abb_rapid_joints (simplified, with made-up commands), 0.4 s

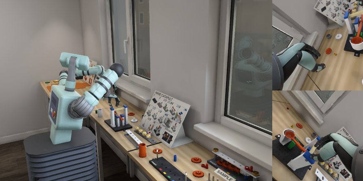R joints 141 26 -101 118 96 -82 148, 413 87 176, 10 4 -99, 99 9 10, 26, tips 13 20 104, 18 58 105, 4 58 105. L joints 50 101 -26 110 124 -68 18, 502 353 218, 0 0 -100, -86 50 0, 28, tips 13 -19 104, 17 -60 105, 4 -60 105. Torso joints 167. Base. Camera -274 -1656 816, 43 86 -27, 89 -46 -3
T_ROB_R: MoveAbsJ [141.3,26.0,-101.5,118.3,96.0,-81.7,147.5], v10, fine, tool0;
T_ROB_R: g_MoveTo 25.9;
T_ROB_R: Set_thumb [12.7,19.9,104.2];
T_ROB_R: Set_index [18.3,58.5,105.4];
T_ROB_R: Set_middle [3.6,58.4,104.7];
T_ROB_L: MoveAbsJ [50.2,101.2,-25.6,110.0,124.1,-68.5,17.8], v10, fine, tool0;
T_ROB_L: g_MoveTo 28.4;
T_ROB_L: Set_thumb [12.9,-18.9,103.9];
T_ROB_L: Set_index [17.4,-59.8,105.0];
T_ROB_L: Set_middle [3.7,-60.0,104.9];
Set_torso [167.3];
Set_base [0.0,0.0,0.0];

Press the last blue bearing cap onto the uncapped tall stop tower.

T_ROB_R: MoveAbsJ [140.7,25.4,-102.1,118.2,94.8,-81.6,148.3], v20, fine, tool0;
T_ROB_R: g_MoveTo 26.7;
T_ROB_R: Set_thumb [12.9,20.3,104.2];
T_ROB_R: Set_index [17.3,59.5,105.4];
T_ROB_R: Set_middle [3.1,58.3,104.8];
T_ROB_L: MoveAbsJ [50.4,100.9,-25.7,109.8,124.0,-68.8,17.8], v10, fine, tool0;
T_ROB_L: g_MoveTo 27.9;
T_ROB_L: Set_thumb [13.5,-18.7,103.9];
Set_base [0.1,-0.1,0.0];
